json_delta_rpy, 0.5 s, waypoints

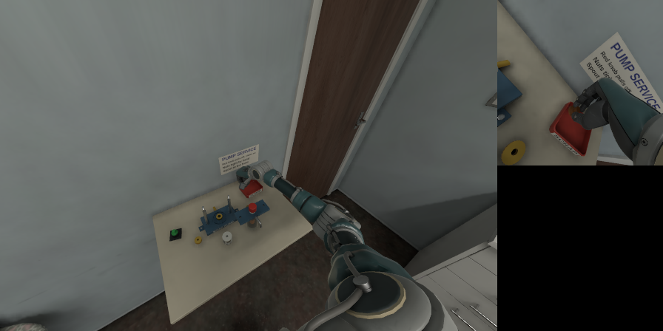R 662 -317 978, 15 -9 -98, 95 28 12, 7, tips 15 33 125, 22 56 126, 4 53 125, -12 49 121, -28 51 110. Base. Camera 128 -47 1622, 66 -37 -66, -49 -87 0

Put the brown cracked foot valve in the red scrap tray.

{"arm": {"position": {"x": 2.6, "y": -35.5, "z": -33.0}, "rotation": {"roll": -0.4, "pitch": 0.2, "yaw": -1.2}, "grip": 0.00, "thumb": {"thumb_x": 1.0, "thumb_y": 5.3, "thumb_z": -1.5}, "index": {"index_x": -1.1, "index_y": -5.3, "index_z": -2.1}, "middle": {"middle_x": 0.0, "middle_y": -0.3, "middle_z": -0.1}, "ring": {"ring_x": 0.0, "ring_y": 0.5, "ring_z": -0.3}, "little": {"little_x": 0.1, "little_y": 0.3, "little_z": 0.0}}, "base": {"forward": 0.1, "left": -0.1, "turn_left": 0.0}}
